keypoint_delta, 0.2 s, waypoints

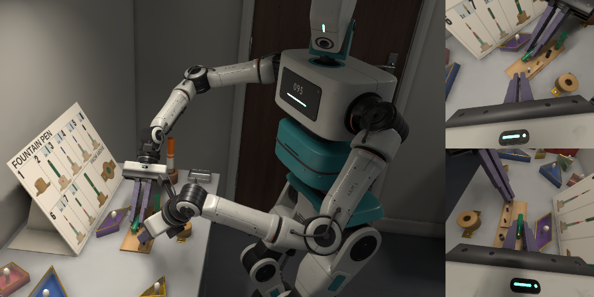R -194 751 989, -7 69 -72, -100 0 9, 15. L -158 739 896, -49 77 40, 64 0 77, 6. Camera 782, 3 45 89, 100 -7 0

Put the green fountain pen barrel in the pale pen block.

R500491500486500501514500499 L500492500503500503497500497
